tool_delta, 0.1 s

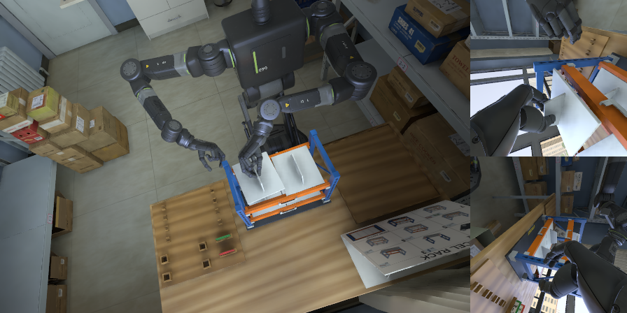R -258 895 414, 23 64 -73, 96 0 29, 32, tips 15 23 124, 24 70 126, 6 70 125, -10 40 66, -21 39 59. L -79 796 329, 22 65 -73, 96 -1 28, 0, tips 16 -41 124, 23 -56 125, 7 -55 125, -10 -43 56, -22 -42 51. Base. Camera 1069, -17 88 44, 98 19 0

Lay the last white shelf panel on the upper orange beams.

R500501500500500500500t500500500i500500500r500500500l500500499 L499498509501500500500t500485494i499508497m499508496r500501500l501501501 B500500500
